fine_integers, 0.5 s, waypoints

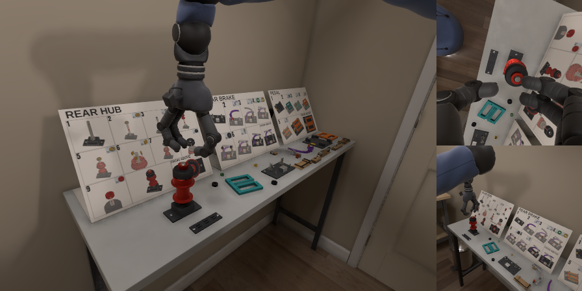R 803 -284 193, 2 -2 -100, 99 -14 2, 34, tips 0 -29 159, 15 28 160, -15 28 160. Base. Camera 548 162 421, 34 -86 -38, -92 -39 7
80252,-28426,19326,23539,20381,41,3383,0,-2860,15888,1517,2753,16021,-1517,2794,16032,0,0,0

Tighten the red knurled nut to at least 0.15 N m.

75912,-28246,22873,20267,23679,116,3371,0,-2852,15890,1517,2733,16055,-1517,2797,16022,4,-1,3
